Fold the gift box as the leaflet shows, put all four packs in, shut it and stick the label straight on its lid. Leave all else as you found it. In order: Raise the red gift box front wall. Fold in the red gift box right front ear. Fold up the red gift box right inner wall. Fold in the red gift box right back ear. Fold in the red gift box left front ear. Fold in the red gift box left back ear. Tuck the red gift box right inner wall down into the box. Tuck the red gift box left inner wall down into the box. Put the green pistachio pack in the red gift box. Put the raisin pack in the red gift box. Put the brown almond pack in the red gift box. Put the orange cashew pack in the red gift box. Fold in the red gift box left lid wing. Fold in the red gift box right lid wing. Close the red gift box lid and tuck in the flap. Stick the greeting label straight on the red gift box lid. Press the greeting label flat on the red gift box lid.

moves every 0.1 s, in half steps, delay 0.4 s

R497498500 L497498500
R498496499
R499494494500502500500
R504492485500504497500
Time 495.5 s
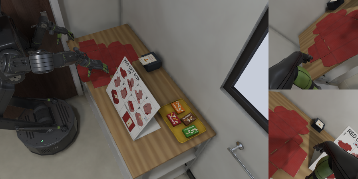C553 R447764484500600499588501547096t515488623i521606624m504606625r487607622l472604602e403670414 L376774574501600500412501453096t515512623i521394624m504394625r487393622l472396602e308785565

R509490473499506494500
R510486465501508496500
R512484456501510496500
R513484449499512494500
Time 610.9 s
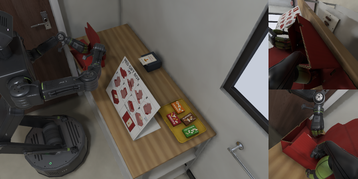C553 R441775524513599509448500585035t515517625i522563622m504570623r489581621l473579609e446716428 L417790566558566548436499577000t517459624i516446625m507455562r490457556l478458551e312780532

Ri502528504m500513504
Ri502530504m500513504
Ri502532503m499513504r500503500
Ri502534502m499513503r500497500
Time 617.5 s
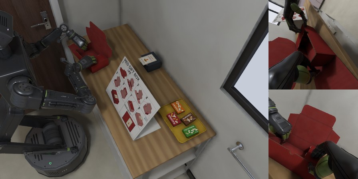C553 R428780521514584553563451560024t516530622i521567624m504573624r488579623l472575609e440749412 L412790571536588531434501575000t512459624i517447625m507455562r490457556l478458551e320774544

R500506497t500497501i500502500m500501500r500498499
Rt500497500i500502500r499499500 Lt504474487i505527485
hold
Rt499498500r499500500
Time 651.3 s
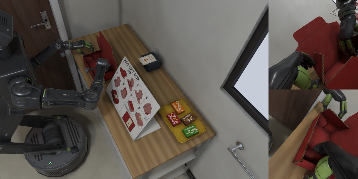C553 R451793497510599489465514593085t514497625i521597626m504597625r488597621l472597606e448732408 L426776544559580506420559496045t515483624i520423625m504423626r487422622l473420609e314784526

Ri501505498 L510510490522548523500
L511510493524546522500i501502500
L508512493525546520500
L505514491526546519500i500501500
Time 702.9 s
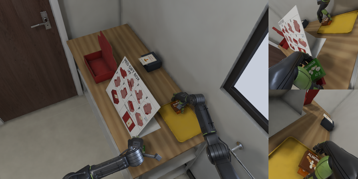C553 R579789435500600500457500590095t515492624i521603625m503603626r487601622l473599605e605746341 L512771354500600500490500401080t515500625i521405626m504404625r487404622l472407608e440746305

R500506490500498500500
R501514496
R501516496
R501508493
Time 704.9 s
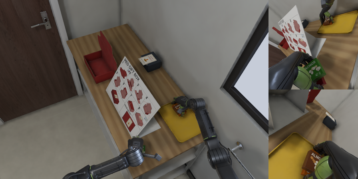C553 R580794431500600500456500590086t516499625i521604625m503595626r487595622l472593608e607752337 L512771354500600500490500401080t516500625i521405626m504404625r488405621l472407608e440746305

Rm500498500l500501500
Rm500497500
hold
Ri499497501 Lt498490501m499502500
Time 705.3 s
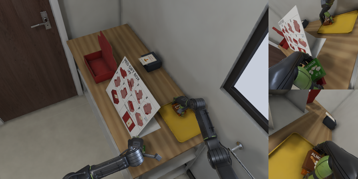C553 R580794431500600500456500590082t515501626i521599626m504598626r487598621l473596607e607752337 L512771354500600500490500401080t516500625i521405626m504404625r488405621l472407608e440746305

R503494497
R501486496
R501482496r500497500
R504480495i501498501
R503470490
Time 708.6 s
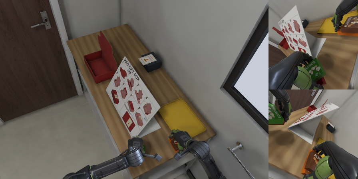C553 R564777365497600506462494592082t515501625i521599626m504598626r487595621l473596606e617780304 L512771354500600500490500401080t516500625i521405626m504404625r488404622l472407608e440746305

R498530506500500500500
R499528502
R499526502
R499514502 Lt499490500r500502500
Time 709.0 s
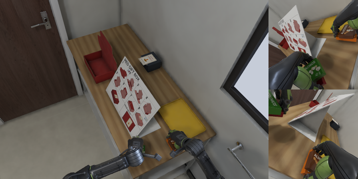C553 R563787369499600501462498592082t515501625i521599626m504598626r487595621l473596606e617781303 L512771354500600500490500401080t516500625i521405626m504404625r488404622l472407608e440746305

hold
Rt500508501m501497500r500498500l500500501
hold
Rt500506500i500498500
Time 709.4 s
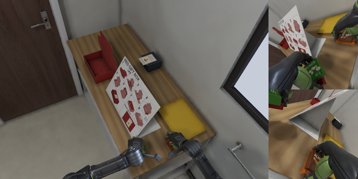C553 R562793370499600502462498592081t515501625i521598627m504598626r487595621l473596606e618782300 L512771354500600500490500401080t516500625i521405626m504404625r488404622l472407608e440746305

Rt500502500i500499500m500499500r500500501
R504500498t500499500i500501500m499501500r500502500l500501499
R507502501497500500500t500499500i500503499m499502500l500502499
R510502503496500499500
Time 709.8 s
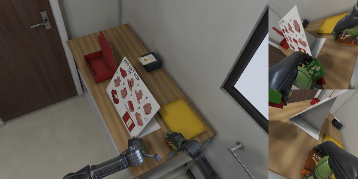C553 R562793370499600502462498592081t515501625i521598627m504597625r487595621l473596607e618782300 L512771354500600500490500401080t516500625i521405626m504404625r488404622l472407608e440746305

R512504504
R510508503
R507506501t500502501i500503499
Rt500503501i500503499
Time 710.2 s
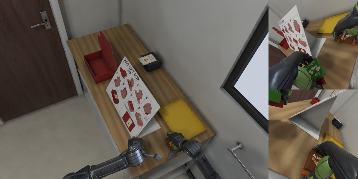C553 R563794370499600501462499592085t515498625i521598627m504598625r487597621l473597606e618782301 L512771354500600500490500401080t516500625i521405626m504404625r488404622l472407608e440746305

Ri500503499
Rt500504501i500503499
Rt500498500i500507498m500495500r500494501
Rt500497499i500506498l500494503
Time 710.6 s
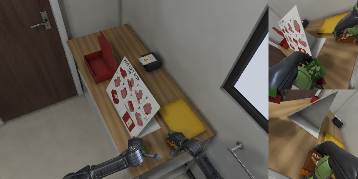C553 R564795371500600500462500592086t515497625i521598627m504599625r487597621l473598606e619782300 L512771354500600500490500401080t516500625i521405626m504404625r488404622l472407608e440746305

Rt500496499i500504499m500495500r500499500
Rm500495500l500498501
Rm500495500l500498501
Rt500505501i499496501m501500500r500499500l500501500
Rt500511502i499493502m501500500r500498500
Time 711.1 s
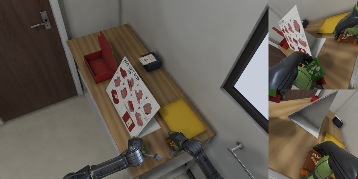C553 R565795371500600500462500592090t515494625i521604625m504594625r487594622l473593608e619782300 L512771354500600500490500401080t516500625i521405626m504404625r488404622l472407608e440746305

Rt500517502i499491502m500498500r500497501
Rt500514502m500495500r500497500
Rt499511501i500496501m500493500
Rm500492500r501496500
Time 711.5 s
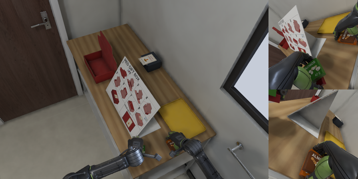C553 R565795371500600500462500592086t515496625i521600626m504594625r487594621l473592608e619782300 L512771354500600500490500401080t516500625i521405626m504404625r488404622l472407608e440746305

Rr501495501
hold
Rt498511501r500496500
hold
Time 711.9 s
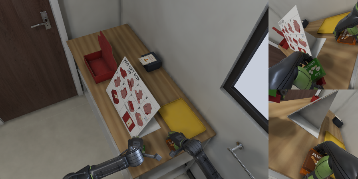C553 R565795371500600500462500592081t516499625i520596627m504594626r487594621l473592608e619782300 L512771354500600500490500401080t516500625i521405626m504404625r488404622l472407608e440746305

R501496498
R501486498
R501474498
R501462493
R502454488
R503452484
R502452481
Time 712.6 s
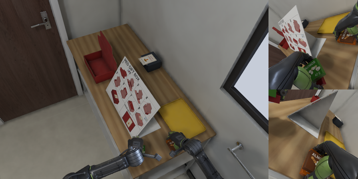C553 R565793371500600500462500592081t516498625i520596627m504593626r487593621l473592608e619781301 L512771354500600500490500401080t516500625i521405626m504404625r488404622l472407608e440746305

R502450478
R503450474503500500500
R501450473
R501456473
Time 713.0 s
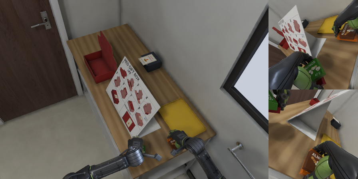C553 R565784368500600500462500592081t516498625i520596627m504593626r487593621l473592608e618780305 L512771354500600500490500401080t516500625i521405626m504404625r488404622l472407608e440746305

R503472484
R502490494500500500500 Li500504500m499502500r501502500
hold
hold
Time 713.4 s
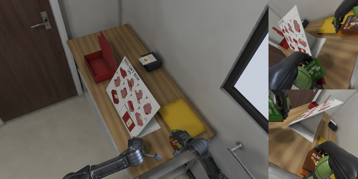C553 R565774363500600502462498593081t516498625i520596627m504593626r487593621l473592608e616778309 L512771354500600500490500401080t516500625i521405626m504404625r488404622l472407608e440746305

Le508514496
Le522542489
Rt497511501m501494499 Le535562485
Le545566482
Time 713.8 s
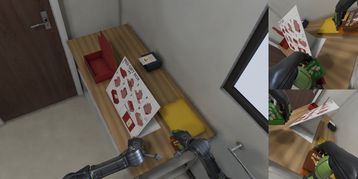C553 R565772362500600502462498593081t516498625i520596627m504593626r487593621l473592608e616778309 L512771354500600500490500401080t516500625i521405625m503404625r488404622l472407608e440746305

R501496498 Le551564482
Le555562480
Le559560481
Le563554482
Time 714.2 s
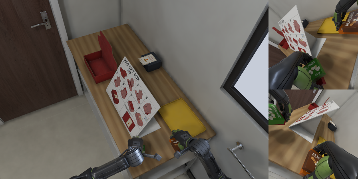C553 R565772362500600502462498593081t515498625i520596627m504593625r487593621l473592608e616778309 L512771354501600500490500401080t516500625i521405625m503404625r488404622l472407608e447758301

Le546534488
hold
Rt500511501m500494500
hold
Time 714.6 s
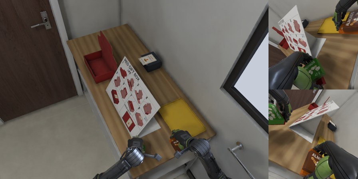C553 R565772362500600502462498593081t514498625i521596627m504593625r487594621l473592608e616778309 L512771354501600500490500401080t516500625i521405625m503404625r488404622l472407608e460770297

hold
B499502498
B497507491
B494514481
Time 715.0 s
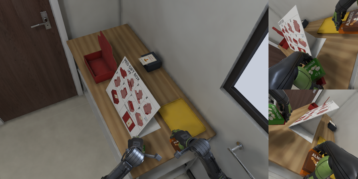C553 R565772362500600502462498593081t515498625i521596627m504593625r487594621l473592608e616778309 L512771354500600500490500401080t516500625i521405625m503404625r488404622l472407608e462772296

B490522470
Lt498490501i500505501m500502500r499503500 B487529461
B484536452
B482541444
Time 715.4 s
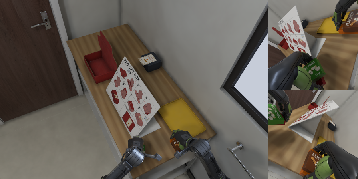C553 R566772361499600501464498593081t515498625i521596627m504593625r487593621l473592608e615778306 L513771354500600500488500401080t516500625i521405625m503404625r488404622l472407608e460772297

B481546437
B479551432
B478555427
Lt500489501 B477557424
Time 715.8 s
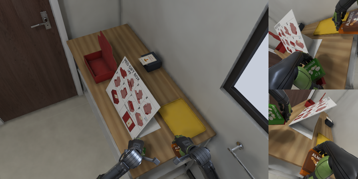C553 R566772351500600502476498597081t515498625i521596627m504593625r487593621l473592608e607778288 L512771350500600500475500403080t515500625i521405626m503404625r487404621l472407608e453772301

B477559422
B476560421
B476559421
B477557423
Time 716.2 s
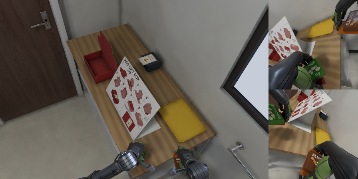C553 R564772334500600502497498600081t515498625i521596627m504593625r487593621l473592608e590778263 L512770345500600500455500411080t515500625i521405626m503404625r487404621l472407608e443772310

B478555426
B479552431
B481548437
B483542443
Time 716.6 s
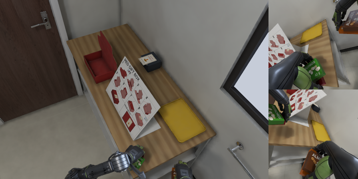C553 R557772316501600502521498598081t515498625i521596627m504593625r487593621l473592608e566778241 L509770339500600500435500424080t515499625i521405626m503404625r487404621l472407608e434772322

B485536451
B487530460
B489523469
B492515478
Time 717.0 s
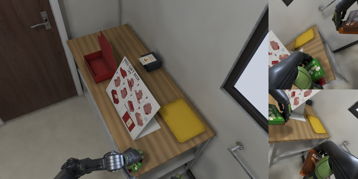C553 R548771303501600502541498591081t515498625i521596627m504593625r487593621l473592608e542778229 L505770336501600500421500439080t515499625i521405626m503404625r487404621l472407608e429772334

B496508489
B500503497
B501504500
Ri501499500m500494500r501496501 B501508499
